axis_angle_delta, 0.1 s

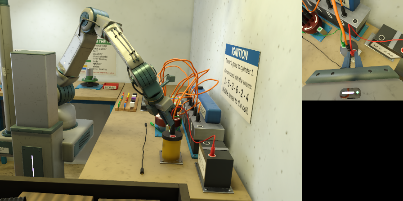R -146 -512 167, 39 -41 -83, -72 -69 0, 12. Base. Camera -1145 -524 512, 96 8 -26, 9 -99 4

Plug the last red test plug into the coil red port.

position: 0.3 -1.0 -1.1; rotation: -0.45 -0.48 0.76 6.0; gripper: 0.0
base: 0.0 0.0 0.0
